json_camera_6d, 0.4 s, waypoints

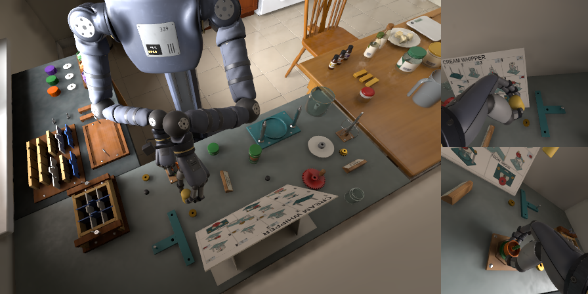R -192 82 952, 5 50 87, 11 86 -50, 31, tips 15 23 124, 24 69 126, 6 69 125, -10 42 57, -22 41 52. L -103 146 687, -26 73 64, -72 -58 37, 24, tips 15 -25 124, 24 -63 125, 6 -65 125, -10 -43 56, -22 -42 51. Base. Camera 1655, -4 -50 -86
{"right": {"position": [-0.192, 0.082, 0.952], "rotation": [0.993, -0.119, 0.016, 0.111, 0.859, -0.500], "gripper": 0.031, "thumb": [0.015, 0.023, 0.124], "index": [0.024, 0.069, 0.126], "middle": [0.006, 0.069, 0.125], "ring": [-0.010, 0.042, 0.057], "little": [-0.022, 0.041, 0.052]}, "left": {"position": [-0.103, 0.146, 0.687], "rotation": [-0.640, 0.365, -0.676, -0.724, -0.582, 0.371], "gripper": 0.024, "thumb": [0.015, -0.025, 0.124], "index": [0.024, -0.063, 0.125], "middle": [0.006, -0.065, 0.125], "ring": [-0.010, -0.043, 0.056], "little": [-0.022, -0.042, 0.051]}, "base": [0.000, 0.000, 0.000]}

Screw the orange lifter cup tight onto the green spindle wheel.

{"right": {"position": [-0.192, 0.083, 0.952], "rotation": [0.962, 0.217, -0.168, -0.272, 0.837, -0.474], "gripper": 0.017, "thumb": [0.017, 0.040, 0.120], "index": [0.023, 0.059, 0.123], "middle": [0.006, 0.062, 0.123], "ring": [-0.010, 0.042, 0.056], "little": [-0.021, 0.040, 0.052]}, "left": {"position": [-0.103, 0.146, 0.687], "rotation": [-0.636, 0.366, -0.680, -0.728, -0.577, 0.371], "gripper": 0.010, "thumb": [0.017, -0.040, 0.120], "index": [0.022, -0.055, 0.123], "middle": [0.007, -0.058, 0.122], "ring": [-0.010, -0.044, 0.056], "little": [-0.021, -0.042, 0.051]}, "base": [0.000, 0.000, -0.001]}
